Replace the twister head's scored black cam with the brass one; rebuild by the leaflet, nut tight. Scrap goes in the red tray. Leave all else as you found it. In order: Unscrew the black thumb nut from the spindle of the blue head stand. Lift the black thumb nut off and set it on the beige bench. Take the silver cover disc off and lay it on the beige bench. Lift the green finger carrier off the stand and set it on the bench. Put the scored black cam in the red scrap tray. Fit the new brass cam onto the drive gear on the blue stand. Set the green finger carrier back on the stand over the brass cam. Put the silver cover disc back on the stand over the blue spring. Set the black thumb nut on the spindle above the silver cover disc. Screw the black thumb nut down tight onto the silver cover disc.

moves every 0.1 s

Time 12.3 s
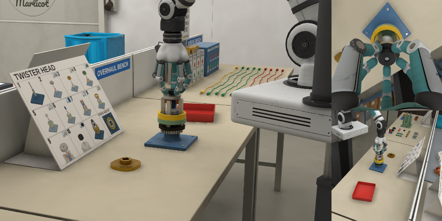C514 R509575638500600500590500456040t500472647i527491646m516523647r484523647l473491646e571449586

Rt500501500
Rt500504500i497501500m498497500r502497500l503501500
Rt500505500i496501500m497496500r503496500l504501500
R501499500500499501500t500505500m497496500r503496500
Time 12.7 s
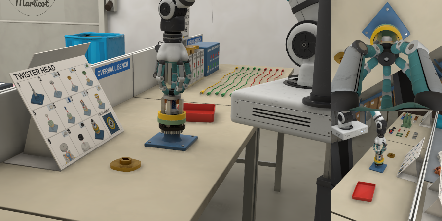C514 R509575638500600500590500456034t500476647i524492646m515520647r486521647l476492646e571449586

Rt500505500i496501500m497496500r503496500l504502500
R501499500500486500500t500501500i496501500m497496500r500499500l500501500
R501499500500465500500t500502499i499500499m499498499r501498499l502501499
R501499500500452500500t500507496i492502496m495492495r506492495l508503496
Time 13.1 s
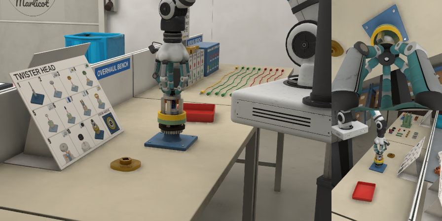C514 R509575638500600500599500490031t500477647i523493647m513519647r485520647l476492647e571449586

R502499500500448500500t500512494i487504493m492488492r510487492l515504493
R501499500500448500500t500514493i483505491m490484490r513484490l518506491
R502499500500448500500
R502498500500448500500
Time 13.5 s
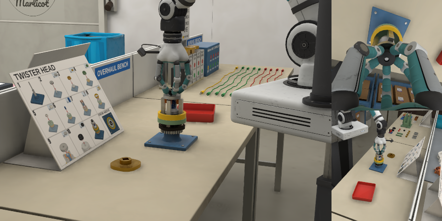C514 R509575638500600500577500564028t500478647i522493646m513518646r486518646l478493646e571449586

R501498500500448500500r512486490l516505491
R501499500500449500500
R502499500500449500500
R502499501500448500500
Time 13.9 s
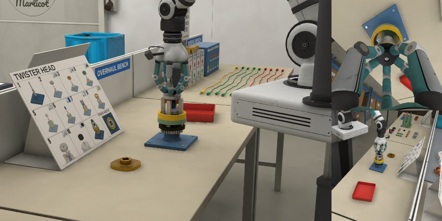C514 R509575638500600500510500600028t500478647i522493646m513518646r487518646l478493646e571449586

R501499501500448500500
R501499501500448500500
R501499501500448500500m489486491r512486491l516504492
R501499501500448500500
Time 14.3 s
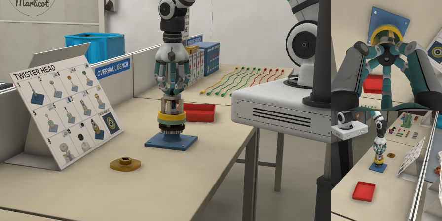C514 R509575638500600500444500583028t500478647i522493646m513517646r487518646l478493646e571449587

R501499500500448500500
R501499501500448500500
R501499501500448500500
R501499501500449500500
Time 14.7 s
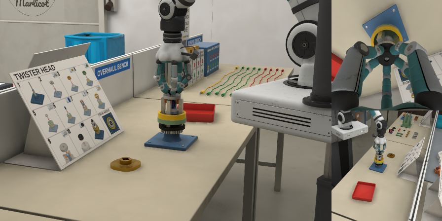C514 R509575638500600500400500509028t500478647i522493646m513518646r487518646l478493646e571449587

R501499501500449501500
R501499501500448501500
R501499501500448500500
R501499501501448500500i483503492m489486491r512487491l516503492
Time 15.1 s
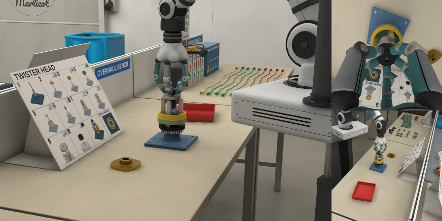C514 R509575638500600500423500436028t500478647i522493646m513518646r487518646l478493646e571449587

R501499500501448500500
R501499500500448500500
R501499501500448500500
R501499501500448500500
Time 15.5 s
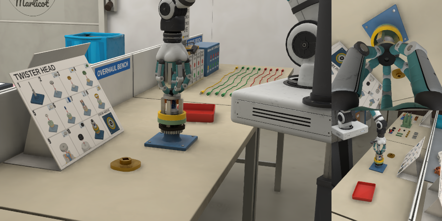C514 R509575638500600500481500402028t500478647i522493646m513518646r487518646l478493646e571449586

R501499500500448500500
R501499500500449501500
R501500501500455501500
R501500501500474500500
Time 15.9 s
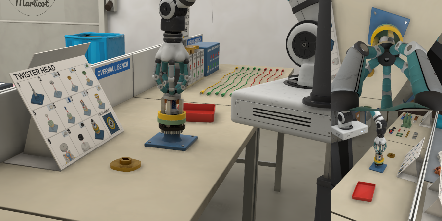C514 R509575638500600500553500415028t500478646i522493646m513518646r487518646l478493646e571449586

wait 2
Rt500512494i485504492m490488492r511488492l515502493
R501499500t500506498i493502497m495494497r505494497l507501497
Rt500499500i500500501m500500501r500500501l500500501
R501499500500505500500i500499500m500501500r500501500l499500500
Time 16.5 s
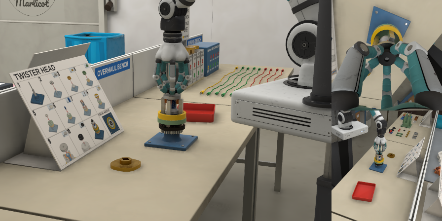C514 R509574638500600500558500419031t500477647i523493647m514519647r486520647l477493647e571449586

R501500500500523500500i500499499m500500499r500500499
R501500500500542500500t500499499i501500499m500500499r500500499l500499499
R502500500500550501500t500498499i502500499m500501499r499501499l499498499
R502499500500552501500t500495500i504499500m501504500r497503500l496497500
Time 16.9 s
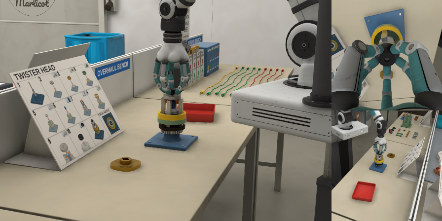C514 R509575638500600500500500400034t500475646i524492646m516520647r486521646l476492646e571449586

R501499500500552500500t500497500i503499500m501504499l496498500
R501499500500552500500i501500500l498500500
R502499500500552500500t500499500m501501500
R502499500500552500500i500500501
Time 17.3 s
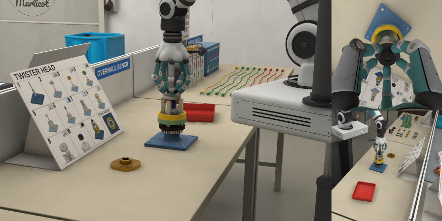C514 R509575638500600500436500423040t500473646i527492646m517523646r483523647l473491646e571449586

R501499500500551500500l500500501
R501499499500551500500
R501499500500552500500
R502499500500552501500
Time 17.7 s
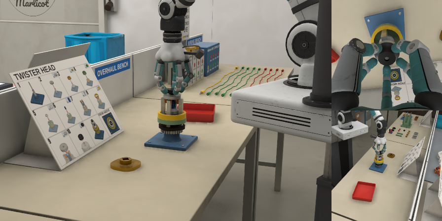C514 R509574638500600500400500500041t500472646i527491647m517523646r483523647l473491647e571449586

R502499500500552501500
R502499500500552500500
R501499500500551500500
R501500500500551500500
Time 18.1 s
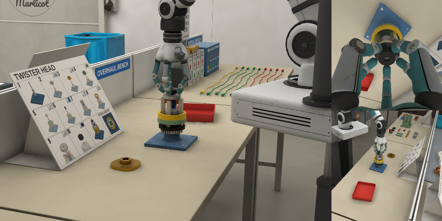C514 R509574638500600501429500571041t500472646i527491647m517523646r483523647l473491647e571449586

R501500500500552501500
R501499500500552501500
R502499500500552500500
R502499500500551500500
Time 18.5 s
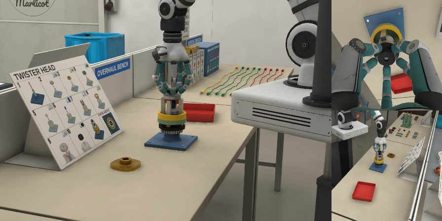C514 R509575638500600500491500600041t500472646i527491647m517523646r483523647l473491647e571449586

R501499500500551501500
R501499500500552501500
R502499500500552500500
R502499500500552500500
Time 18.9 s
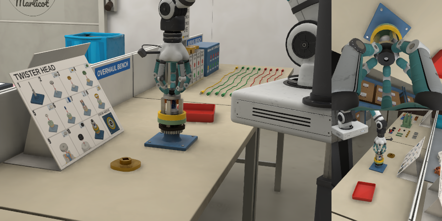C514 R509575638500600500571500570041t500472646i527491647m517523646r483523647l473491647e571449586

R501499500500552501500
R501499500500551501500
R502499500500551500500
R502499500500552500500
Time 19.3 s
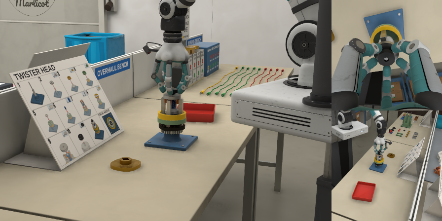C514 R509575638500600500600500499041t500472646i527491647m517523646r483523647l473491647e571449586

R501499499500552500500
R501499499500538500500
R501499500500517500500
hold
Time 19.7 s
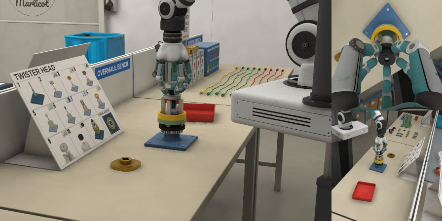C514 R509574638500600500590500456041t500472646i527491647m517523646r483523647l473491647e571449586

hold
Ri499500500r500499500l501500500
Rt500503500i496501500m498497500r502497500l504501500
R502499500500499500500t500505500i495502500r503496500l506502500
Ri495502500m497496500r503496500
R501499500500495501500t500505500i494502499m497496500r503496499
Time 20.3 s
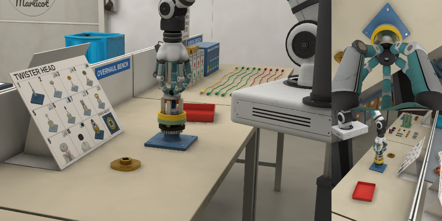C514 R509574638500600500590500457035t500475646i523492647m515521646r485521647l476492647e571449586

R501499500500477501500t500505500i499500499m497496500r501499499l501500499
R502500500500459500500t500501500i497500499m500499500r501499499l503501499
R502500500500450500500t500504498i491502496m496494497r506493497l510504496
R502500500500448500500t500509495i484504493m493489493r510487493l517506492
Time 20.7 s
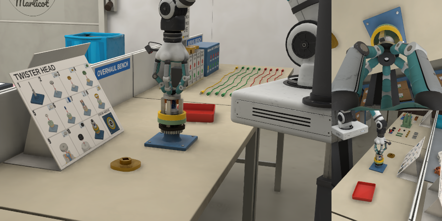C514 R509574638500600500600500498031t500477647i523493647m514519647r485520647l477492647e571449586

R502499500500448500500t500513493i480506489m490485490r513484490l520508489
R501499500500448500500
R501499500500449500500l519507489
R502499500500449500500
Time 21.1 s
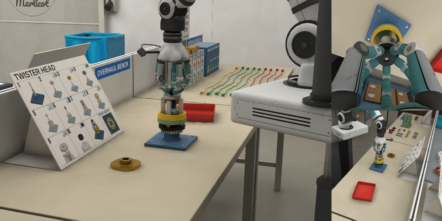C514 R509575638500600500565500576028t500479646i522494647m513518646r486518647l478493647e571449586

R502499500500448500500
R502499501500448500500
R502499501500448500500
R502499501500448500500
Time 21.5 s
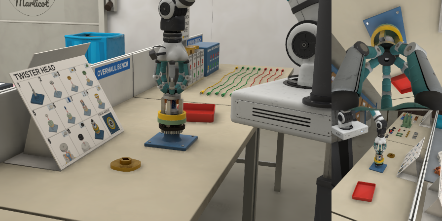C514 R509574638500600500492500600028t500478646i522494647m513518646r486518646l478493647e571449586

R501499501500448500500
R501499501500448500500
R501499501500448500500
R501499501500449501500
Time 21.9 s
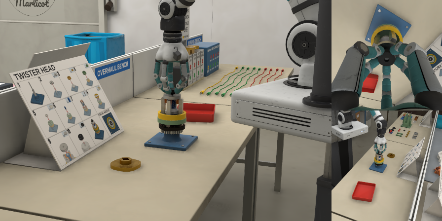C514 R509574638500600500424500564028t500478646i522494647m513517646r486518646l478493647e571449586

R501499501500449501500
R501499501501448500500i481505490m489487491r512486490l519505490
R501499501501448500500
R501499501500448500500
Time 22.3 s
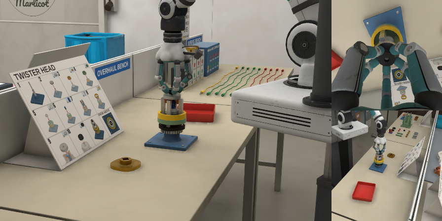C514 R509574638500600500400500492028t500478646i522493647m513518646r486518646l479493647e571449586

R501499501500448500500
R501499501500448500500
R501499500500448500500
R501500500500448500500
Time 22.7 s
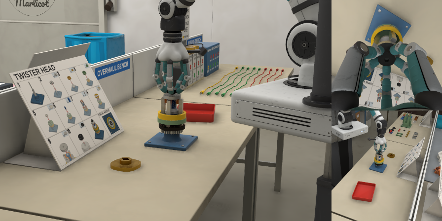C514 R509574638500600500428500430028t500478646i522494647m513518646r486518646l479493647e571449586

R501500500500448501500
R501499500500449501500
R501500500500449500500
R501500500500448500500i480504490r513487490
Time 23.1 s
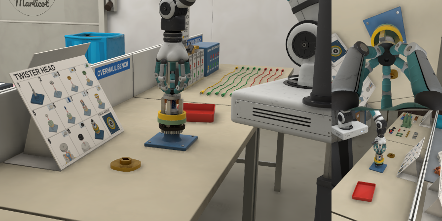C514 R509574638500600500508500400028t500479646i522494647m513518646r486518646l479493647e571449586

R501500500500448500500
R501500500500462500500
R501500500500483500500
hold
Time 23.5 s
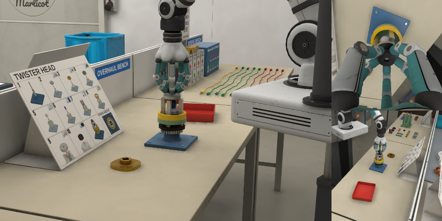C514 R509574638500600500558500419028t500479646i522493647m513518646r486518646l478493647e571449586

hold
Rt500509495i486503493m492491494r509490494l513504493
Rt500503499i496501499m498497499r503497499l504501499
Rt500499500i501500500m501500500r500501500l499500500
R501499500500505500500
R502500500500523500500t500499500m500500499r500500499
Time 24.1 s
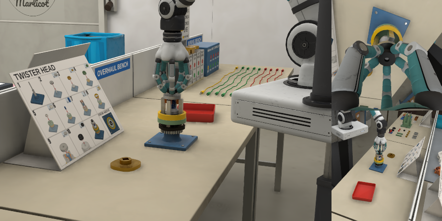C514 R509574638500600500553500415032t500477646i524493647m515519646r486520647l476493647e571449586

R502500500500542501500t500499500i500499500m500501500r499500500l500499500
R502499500500551501500t500497500i503499500m501503500r498502500l497498500
R501499500500552500500t500496500i504499500m501504500r497503500l496497500
R501499500500552500500m501504499
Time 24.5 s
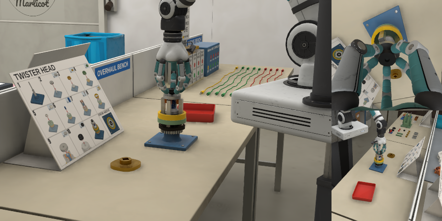C514 R509574638500600500490500400037t500474646i525492647m516521646r484522647l474492647e571449586

R501499499500552500500m500501500r499501500l498499500
R502499499500551500500t500499500
R502499500500551500500m500500501
R501499500500552500500t500499500
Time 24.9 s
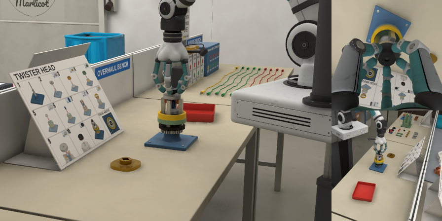C514 R509574638500600500417500444040t500472646i527492647m516523647r483523647l473491647e571449586

R501499500500552500500
R501500500500552501500
R502500500500552501500
R502499500500551500500
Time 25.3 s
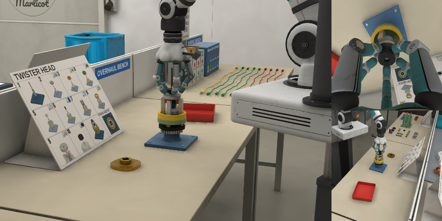C514 R509574638500600500402500520041t500472646i527492647m517523647r483523647l473491647e571449586

R501499500500551500500
R501499500500552500500
R502499500500552501500
R502499500500552501500
